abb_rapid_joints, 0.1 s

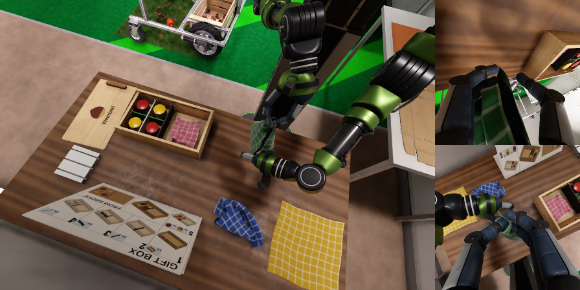R joints -19 -18 136 14 -70 119, 443 -117 352, 49 -19 -85, -34 -94 0, 0, tips 0 -5 146, 12 5 147, -12 5 148. L joints -22 25 44 71 -73 101, 475 -121 146, -38 -42 -83, 18 -91 38, 29, tips 0 24 145, 12 -23 146, -12 -22 146. Torso joints 843. Base. Camera 776 -191 813, -41 -8 -91, -34 94 7
T_ROB_R: MoveAbsJ [-19.5,-18.2,135.9,14.4,-70.5,118.7], vmax, fine, tool0;
T_ROB_R: g_MoveTo 0.0;
T_ROB_R: Set_thumb [0.0,-5.4,146.1];
T_ROB_R: Set_index [11.5,4.8,147.3];
T_ROB_R: Set_middle [-11.5,5.3,147.8];
T_ROB_L: MoveAbsJ [-21.6,25.3,43.9,71.5,-72.7,101.0], vmax, fine, tool0;
T_ROB_L: g_MoveTo 29.1;
T_ROB_L: Set_thumb [0.0,23.6,145.5];
T_ROB_L: Set_index [11.5,-22.6,146.3];
T_ROB_L: Set_middle [-11.5,-22.5,146.3];
Set_torso [842.6];
Set_base [0.0,0.0,0.0];

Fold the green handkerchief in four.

T_ROB_R: Set_thumb [0.0,16.4,133.8];
T_ROB_R: Set_index [11.5,-12.3,138.8];
T_ROB_R: Set_middle [-11.5,-13.3,138.2];
T_ROB_L: MoveAbsJ [-21.5,25.0,44.2,71.4,-72.8,101.1], vmax, fine, tool0;
T_ROB_L: g_MoveTo 29.6;
T_ROB_L: Set_thumb [0.0,23.8,145.6];
T_ROB_L: Set_index [11.5,-23.0,146.4];
T_ROB_L: Set_middle [-11.5,-22.8,146.4];
